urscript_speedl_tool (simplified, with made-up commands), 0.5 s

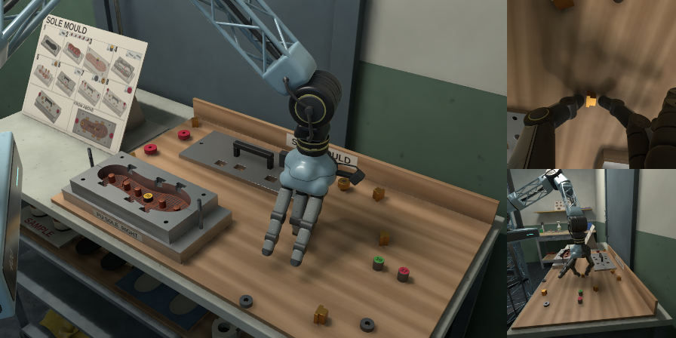R 107 687 845, 0 100 0, -47 0 -88, 24, tips 0 -25 176, 30 125 157, 0 22 178, -30 121 160. Base. Camera 729, 0 55 84, 100 0 0

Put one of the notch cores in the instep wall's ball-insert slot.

speedl(in_tool([0.001, 0.001, 0.000, 0.00, 0.00, 0.00]), a=5)
rq_move(230)
set_thumb([0.000, 0.010, 0.001])
set_index([0.000, 0.000, 0.000])
set_middle([0.000, -0.012, 0.000])
set_ring([0.000, 0.001, 0.000])
set_base([0.000, 0.000, 0.000])
